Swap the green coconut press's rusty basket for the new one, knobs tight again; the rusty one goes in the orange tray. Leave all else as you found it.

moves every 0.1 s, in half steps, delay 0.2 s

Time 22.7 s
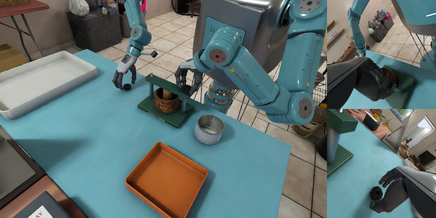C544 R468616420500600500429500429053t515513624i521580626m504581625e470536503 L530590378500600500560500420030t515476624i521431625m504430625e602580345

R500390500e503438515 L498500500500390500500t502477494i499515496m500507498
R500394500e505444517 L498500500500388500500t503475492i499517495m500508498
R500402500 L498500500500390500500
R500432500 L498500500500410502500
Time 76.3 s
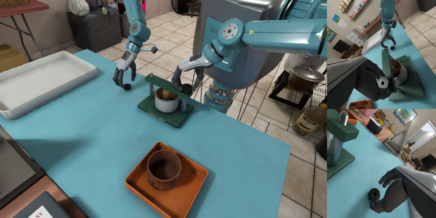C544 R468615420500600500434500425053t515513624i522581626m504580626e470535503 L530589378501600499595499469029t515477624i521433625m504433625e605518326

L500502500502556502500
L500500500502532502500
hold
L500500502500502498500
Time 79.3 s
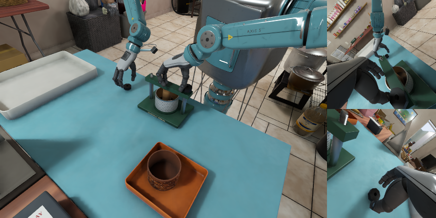C544 R468616420500600500434500425053t515513624i522581626m504580626e470535503 L517589382501600500590499456045t512482624i521422625m504422625e592514330

L533502517500476500500t505503500e514508493
L539502500502476502500t503505501e526512491
L538502483500476502500t501506501e540512484
L529502467500478500500t499507501e542510486
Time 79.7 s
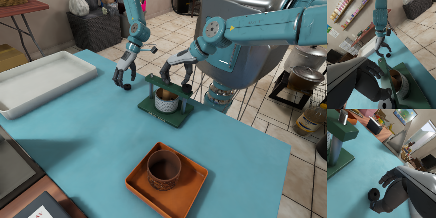C544 R468616420500600500434500425053t515513624i522581626m504580626e470535503 L523589386500600500596500471042t519479624i521422625m504422625e594515329

L517502457500478498500t498506500
L501500453500478500500t496505500
L487500454500478500500t494503500
L471500463500478500500t493499500
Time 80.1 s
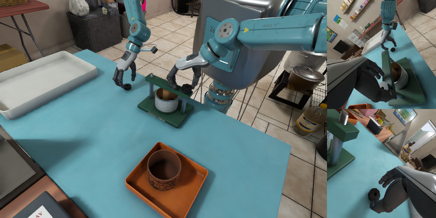C544 R468616420500600500434500425053t515513624i522581626m504580626e470535503 L527589378500600501599500487051t520488624i521422625m504422625e602517327

L461500474500478500500t494496500
L456500493498478500500t497493500
L459500510498478502500t500492500
L470500525500478502500t502492500
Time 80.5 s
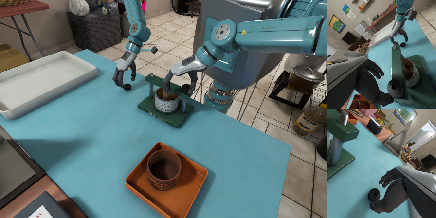C544 R468616420500600500434500425053t515513624i522581626m504580626e470535503 L520589372501600500600499504053t511490624i521422625m504422625e598518328

L487500534502478500500t505494500e451500519
L505502538500476500500t507498500
L519502535500476500500t507503501
L534504523500478500500t506506501
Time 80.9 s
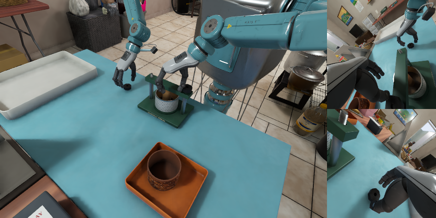C544 R468616420500600500434500425053t515513624i522581626m504580626e470535503 L517589378500600500598500520041t512477623i521422625m504422625e589518331

L544502507500478500500t503508501
L545502491500478500500t500508500
L538502475500478500500t498508500
L526502461500478498500t496506500
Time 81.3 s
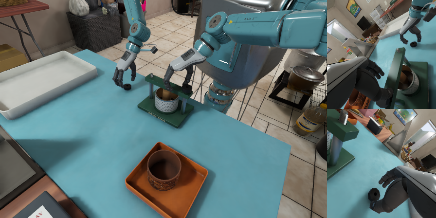C544 R468616420500600500434500425053t515513624i522581626m504580626e470535503 L524589380499600500594500535046t521482624i521422625m504422625e589519331

L514502452500478498500t494503500e526496493
L495500454500478500500t494500500
L481500461498478500500t495497500
L471500474498478500500t497495500
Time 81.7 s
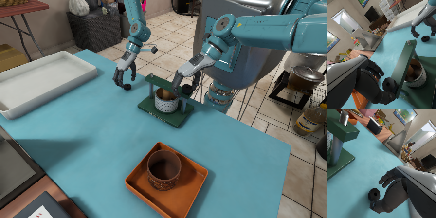C544 R468616420500600500434500425053t515513624i522581626m504580626e470535503 L528589371500600501587500550054t516491624i521422625m504422625e594519329

L464500488500478500500t499493500
L464500505500478500500t502493500
L469500520500478500500t505494500
L481502523500484500500t507497501
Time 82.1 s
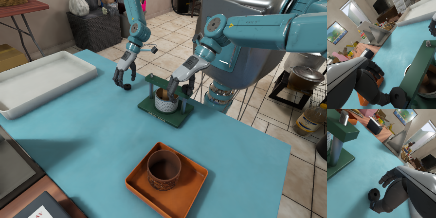C544 R468616419500600500434500425053t515513624i522581626m504580626e470535502 L521589367500600500577500563048t508485624i521422625m504422625e588520331

Lt508502501
L501502506t506504501
Lt505505501
Lt503506500
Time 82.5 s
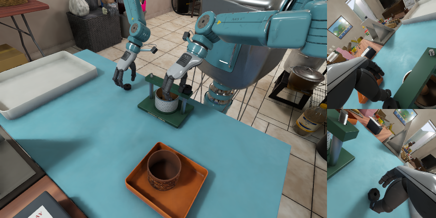C544 R468616420500600500434500425053t515513624i522581626m504580626e470535503 L519589370500600500573500569043t516480624i521422625m504422625e582520333

Lt501506500
Lt500507500
Lt499507500
L502502509500498500500t498507500
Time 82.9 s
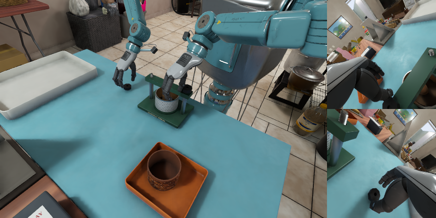C544 R468616420500600500434500425053t515513624i522581626m504580626e470535503 L519589370500600500573500569045t518482624i521422625m504422625e582520333

L506502522500492500500t497508500
L512502533500486500500e470498516
L524502533500484500500t496509500e472498517
L536502524500484500500t495508500e483500511
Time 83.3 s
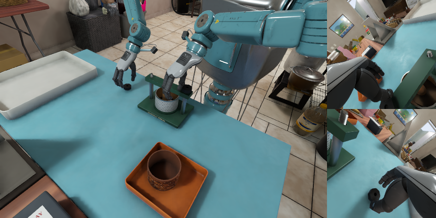C544 R468616420500600500434500425053t515513624i522581626m504580626e470535503 L519589374500600500569500573046t519483624i521422625m504422625e579520335

L541502508500482500500t495505500
L542500494500482500500t495503500
L539500479500484500500t496500500
L529500469500484498500t497498500
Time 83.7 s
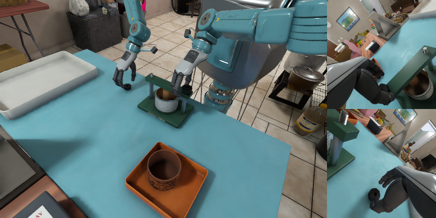C544 R468616420500600500434500425053t515513624i522581626m504580626e470535502 L526590376500600500560500580053t516490624i521422625m504422625e577521336

L516502460500482498500t501495500
L500502461500482500500t502495500
L487500465500482500500t503494500
L475500472500482500500e491496506
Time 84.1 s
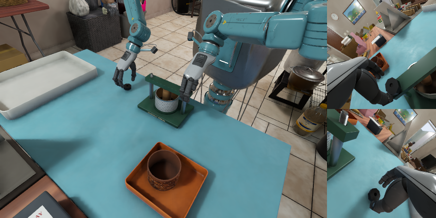C544 R468616420500600500434500425053t515513624i522581626m504580626e470535503 L531590369500600500548500587052t513489624i521422625m504422625e583522333

L464500485500484500500t505494500
L461500502500484500500t507495500
L467500522500482500500t508499500
L479502532498482500500t507503501
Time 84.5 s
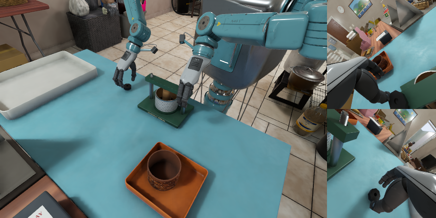C544 R468616419500600500434500425053t515513624i522581626m504580626e470535502 L525590365500600501538499593043t512480624i521422625m504422625e580521335

L494502540498482500500t505506501e456502528
L508502540500482500500t501507501e461488529
L523500537500484502500t499508501e470478527
L530500531500486500500t496507500e479470522
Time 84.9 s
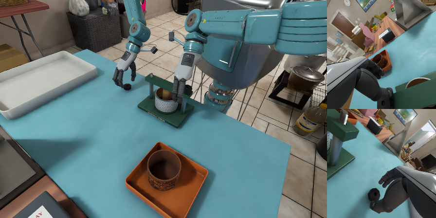C544 R468616420500600500434500425053t515513624i522581626m504580626e470535502 L523590372500600500525500597044t521480624i521422625m504422625e571521340

L533500529t495507500e484472519
L525498526t493506500
L513498515500500500500t496501500
Lt498498500
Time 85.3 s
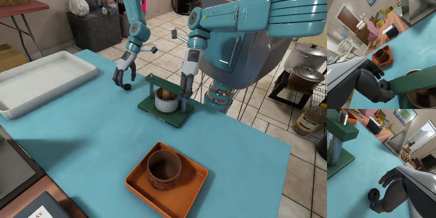C544 R468616420500600500434500425053t515513624i522581626m504580626e470535502 L529590377500600500519500598051t517487624i521422625m504422625e568516344

hold
Lt500498500
Lt500498500i500501500m500502500
L500500500500510500500t500495500i500505500m500505500
L500500500500524500500t500495500
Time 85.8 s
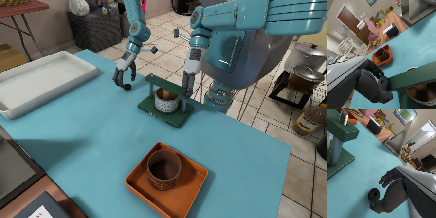C544 R468616420500600500434500425053t515513624i522581626m504580626e470535503 L530590378500600500519500598049t515486625i521422625m504422625e567516344

L500500500500532500500t500495500i500505500m500505500
L500500500500534500500t500496500i500504500m500505500
L500500500500532500500t500496500i500504500m500505500
L500500500500530500500t500495500i500504500m500505500
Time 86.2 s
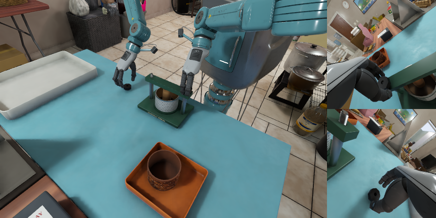C544 R468616420500600500434500425053t515513624i522581626m504580626e470535503 L530590378500600500538500593037t515480625i521428625m504428625e571516342

L500500502500520500500t500495500i500499500m500499500
Lt500495500i500499500m500499500
Lt500491498i500507499m500504499
Lt501480494i500516496m501510497
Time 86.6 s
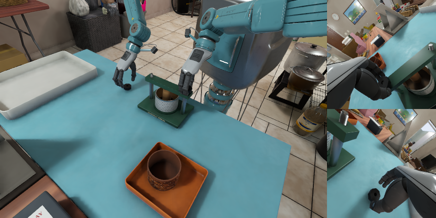C544 R468616420500600500434500425053t515513624i522581626m504580626e470535503 L530590378500600500551500586033t515476625i521428625m504429626e573515340

L498500500t503470488i499524492m501514495
L498500500500502500500t503469488e502492498
L498500502500522500500t503468488i499523493m501513496e517490489
L500498502500546502500
L500498502502562502500e555486470
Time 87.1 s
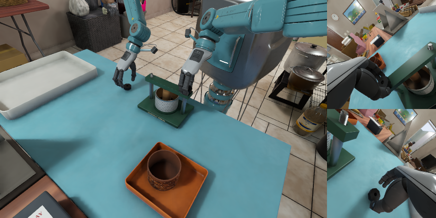C544 R468616420500600500434500425053t515513624i522581626m504580626e470535503 L530590378501600500552500585028t515474624i520431625m504431625e574514339

L500500502502568500500
L499500504500568500500
L499500504500568500500
L499500504500568500500e564496476
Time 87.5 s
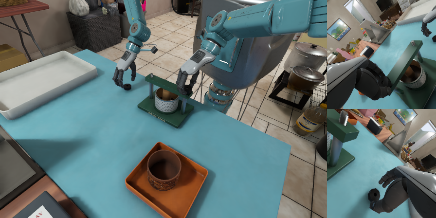C544 R468615419500600500434500425053t515513624i522581626m504580626e470535502 L530590378500600500580500561028t517475624i520431625m504432625e583512335

L501500506500568500500t496468488
L501498506502548500500
L501498506502524500500t492469488i501523492
hold
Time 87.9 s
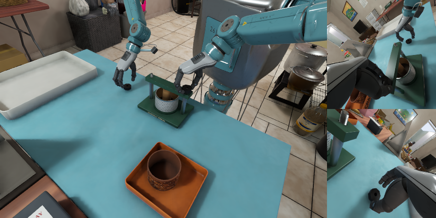C544 R468616419500600500434500425053t515513624i522581626m504580626e470535503 L530590377500600499599500514027t523474624i519430625m504434625e598512329

Lt490469488
hold
R500506502500502500500t500505500i499495500m500495500 Lt493481494i500514496m501506498
R500518502500504500500 Lt499497500i500502500m500501500
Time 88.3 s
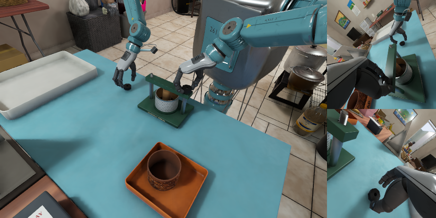C544 R468616419500600500434500425053t515513624i522581626m504580626e470535503 L530590377500600500600500509026t523473624i521431625m503434625e598512329

R502528500t500505500i500494500m500495500 Lt500501500i500499500m500499500
R502530500t500504500i500494500m500494500 Lt500501500i500498500m500499500
R500524500t500504500i500494500m500494500 L499500504t500502500i500498500m500498500
R500514500t500504500i500493500m500494500 Lt500502500i500497500m500498500
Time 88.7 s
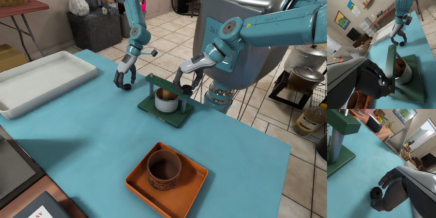C544 R468620420500600500433500426041t515518624i521574626m504574626e470539501 L530589378500600500600500508030t523475624i521430625m503432626e598512329

Rt500504500i500493500m500494500 Lt498508500i500493500m501492499
Rt500504500i500493500m500494500 Lt495511500i500490500m501487499
Rt500499500i500499500m500497500 Lt494509500i500493500m501490500
Rt501507499i500495499m500499499 Lt494505500
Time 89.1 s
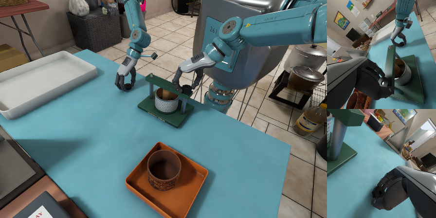C544 R468622420500600500433500426032t515520625i521567626m504568626e470540501 L530589378500600500600500508043t522482625i521423625m504425625e598511329

Rt501516497i500491497m500497498
Rt502523494i499487495m500495497
Rt502521495i499487496m500494498 L502490498
Rt502521495i499485496m500493498 L503466496500498500500t499500500e513468507
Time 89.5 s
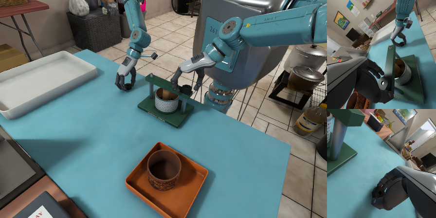C544 R468622420500600500433500426030t515522624i521566626m504567625e470540501 L530590378500600500600500508052t516487625i521420625m504419625e598512329

R500492500 L510444482500494500500
R500476500e499482504 L529442447500486500500
R500452500e498468508 L548450414500480500500e622512484
R500420498e499452514 L562464396500474500500e637542487
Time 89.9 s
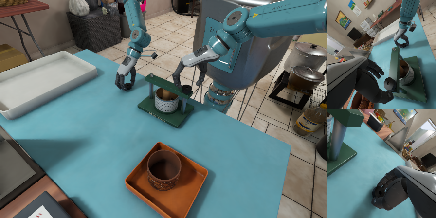C544 R468620420500600500433500426030t515522624i521566626m504567625e470538502 L532580373500600500599500513052t515487624i521420625m504419625e607505329

R500398500e500440520 L567478391500472498500e636560495
R498380500e503432525 L570480398500474498500
R507376497500494500500e505432524 L568484410500476500500
R519376488500480500500e507436516 L551486431498482500500
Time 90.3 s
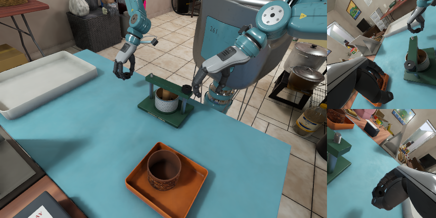C544 R468601420500600500433500426030t515522624i521566626m504567625e470527506 L546574352500600501595500531052t515487625i521420625m504419625e635516328

R538394475500456500500e509444508 L532492453498488498500
R559426459500426498500e506460489 L513496478
R578456447500404498500e502472470
R585484442500396500500
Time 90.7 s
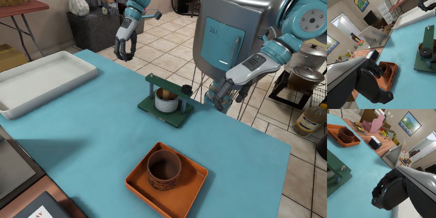C544 R476579415500600500458500409030t515522624i521566626m504567625e472515507 L553572341500600500592500539052t515487625i521420625m504419625e647522331

R583498442500398500500
R578516447500404500500
R566526456498418498500
R540536475498452498500
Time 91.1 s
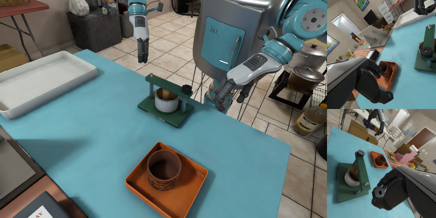C544 R493578403499600501528501404030t515522624i521566626m504567625e471517494 L553572341500600500592500539052t515487625i521420625m504419625e646522331

R516538491498482500500
R502524498
R500510502
R500500500500500500500
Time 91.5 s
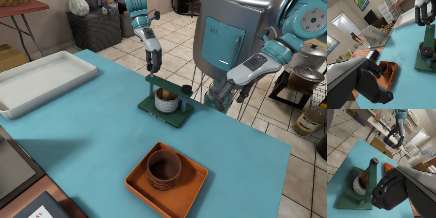C544 R498584400500600500548500412030t515522624i521566626m504567625e470523488 L553572341500600500592500539052t515487625i521420625m504419625e646522331

R500500500
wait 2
R500504498502500500500
R501508496504500501500e502494488
R501508496
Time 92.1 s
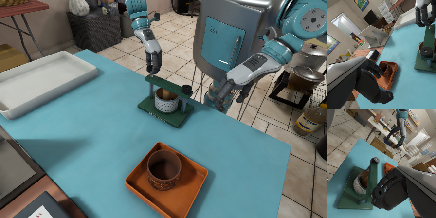C544 R498584399500600500548500413030t515522624i521566626m504567625e470524488 L553572341500600500592500539052t515487625i521420625m504419625e646522331

R500506498
R500508500
R500510500
R500512500
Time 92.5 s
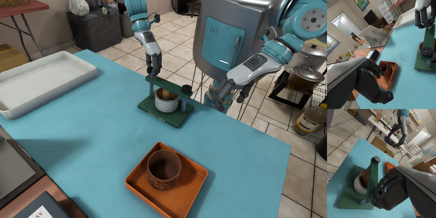C544 R498586399500600502548501413030t515522624i521566626m504567625e470523487 L553572341500600500592500539052t515487625i521420625m504419625e646522331

R500514500
R500512500500520500500e502478498
R498506500500546500500
R498504502500562500500e506460501
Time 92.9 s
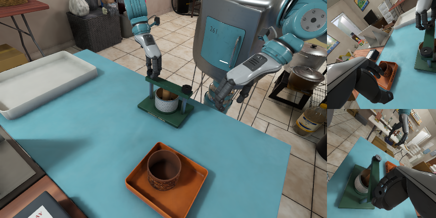C544 R498588399500600501544501410030t515522624i521566626m504567625e470523486 L553572341500600500592500539052t515487625i521420625m504419625e646522331

R500504502502572500500e499504504
R500504502502580502500e493550503
R496504499500590502500
R496504501498600502500
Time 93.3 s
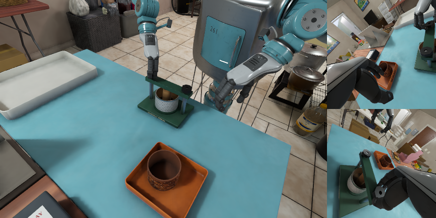C544 R498588399500600502497502400030t513522624i521566626m504567625e470522487 L553572341500600500592500539052t515487625i521420625m504419625e646522331

R496504501498606502500
R496504501498610502500
R497502504500604502500e526514413
R498502502500568502500
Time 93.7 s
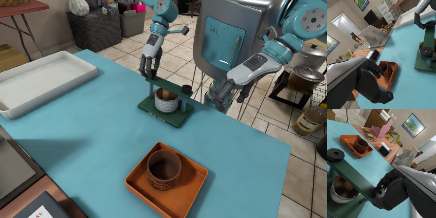C544 R497588398501600500431500427030t514522624i521566626m504567625e472528476 L553572341500600500592500539052t515487625i521420625m504419625e646522331

R500502502500528500500
hold
hold
hold
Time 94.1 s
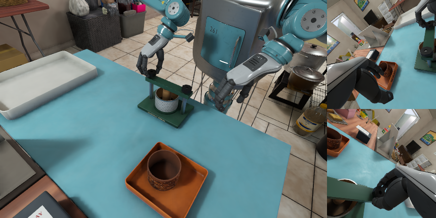C544 R497588398500600499413500451030t514522624i521566626m504567625e475529469 L553572341500600500592500539052t515487625i521420625m504419625e646522331

Rt502511498i499492498m500497499
Rt501500500i500499500m500499500
Rt500499500i500501500m500501500
Rt500498500i500501500m500502500
Rt500498500i500502500m500502500
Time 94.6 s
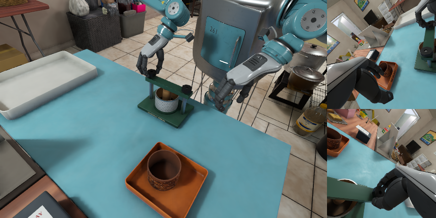C544 R497588398500600500413500451032t514521625i521568626m504568626e475529469 L553572341500600500592500539052t515487625i521420625m504419625e646522331

Rt500497500i500502500m500503500
Rt500493500i500512499m500508500
Rt501495500m500509500
Rt501497500i500507499
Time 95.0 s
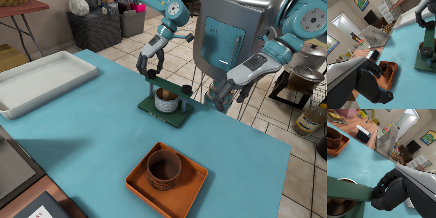C544 R497589399500600500413500451040t514517624i521572626m503572626e475529469 L553572341500600500592500539052t515487625i521420625m504419625e646522331

Rt501500500
Rm501501500
hold
R496500499
R490498498
R489498485500498500500
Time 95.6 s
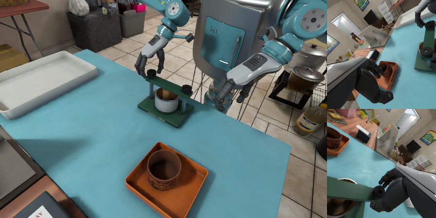C544 R497589399500600500413500451049t515515624i521579625m504579626e475529469 L553572341500600500592500539052t515487625i521420625m504419625e646522331

R494500468500490500500
R496500458500484500500
R488500459500482502500t501504500
R474500468500482502500t501506500
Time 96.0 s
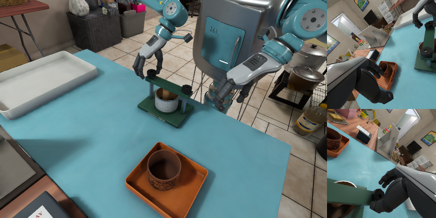C544 R496589395501600500415501447053t514511625i521579625m504579626e475529467 L553572341500600500592500539052t515487625i521420625m504419625e646522331

R465502481500482500500
R462502496500482500500t497507499e488494530
R463502511500482500500t495505499e486492538
R472502525500482500500t493502499
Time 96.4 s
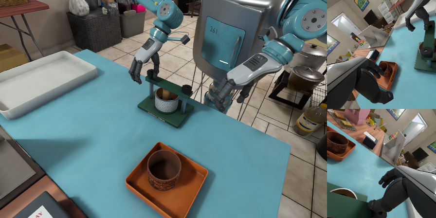C544 R491588388500600500422500437049t520515625i521579625m504579626e475529469 L553572341500600500592500539052t515487625i521420625m504419625e646522331

R486504536500480500500t493498500
R503504537500480500500t494496500
R519502535500480500500t496493501
R531502527500482500500t499492501
